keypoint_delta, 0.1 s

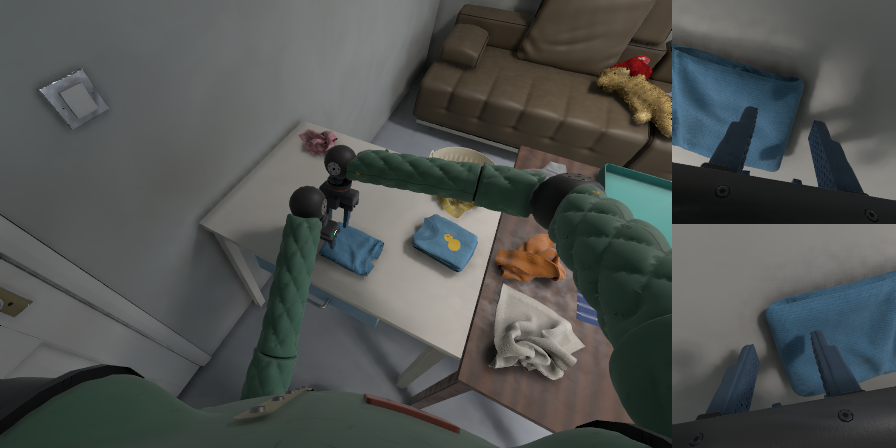R 4 741 559, -4 98 -20, 88 -6 -48, 48. L -36 740 480, 15 98 14, -87 6 49, 47. Base. Head 6 53. Camera 1562, 0 81 59, 100 0 0

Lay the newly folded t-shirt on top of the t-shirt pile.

R498501501502500499502499499 L499501502500501498500500499 B500500500
